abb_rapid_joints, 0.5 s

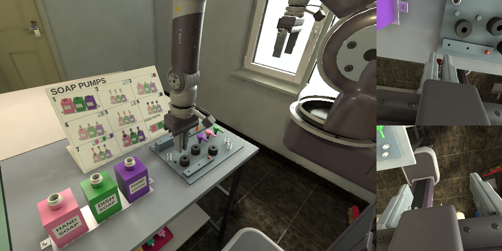R joints 17 2 21 117 0 40 -16, 348 -275 362, 0 0 -100, 0 -100 0, 94. L joints 7 43 25 110 1 2 -9, 377 225 132, 1 0 -100, -1 -100 0, 10. Torso joints 862. Base. Camera 35 536 519, 59 -59 -55, -68 -73 5
T_ROB_R: MoveAbsJ [16.6,1.9,20.7,117.2,-0.3,40.2,-16.5], vmax, fine, tool0;
T_ROB_R: g_MoveTo 94.0;
T_ROB_L: MoveAbsJ [6.6,42.6,24.7,109.8,1.4,2.2,-8.8], vmax, fine, tool0;
T_ROB_L: g_MoveTo 9.7;
Set_torso [862.4];
Set_base [0.0,0.0,0.0];

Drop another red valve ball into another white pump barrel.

T_ROB_R: MoveAbsJ [16.6,1.9,20.7,117.2,-0.4,40.2,-16.3], vmax, fine, tool0;
T_ROB_L: MoveAbsJ [27.0,45.6,17.7,98.7,-0.2,17.8,-27.5], vmax, fine, tool0;
T_ROB_L: g_MoveTo 7.4;
Set_base [-0.2,0.0,0.0];
